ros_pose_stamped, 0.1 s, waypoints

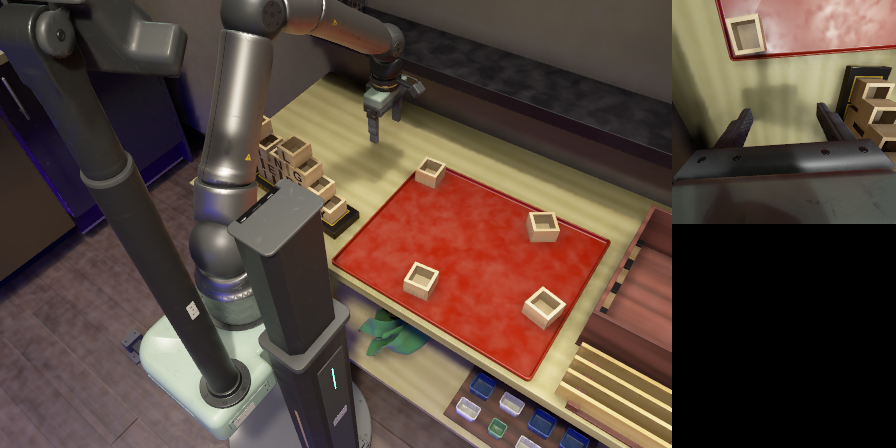R 68 -530 955, 0 0 -100, -2 100 0, 84. Base. Camera -509 296 1795, 44 -47 -76, -78 -62 -7
pose: {position: {x: 0.0681, y: -0.5300, z: 0.9554}, orientation: {x: -0.010, y: 1.000, z: 0.002, w: 0.001}}
gripper: {position: 0.0844}
base: {forward: 0.0000, left: 0.0000, turn_left: 0.000}

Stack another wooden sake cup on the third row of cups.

pose: {position: {x: 0.0446, y: -0.5445, z: 0.9469}, orientation: {x: -0.004, y: 1.000, z: 0.001, w: 0.002}}
base: {forward: -0.0004, left: 0.0000, turn_left: 0.000}
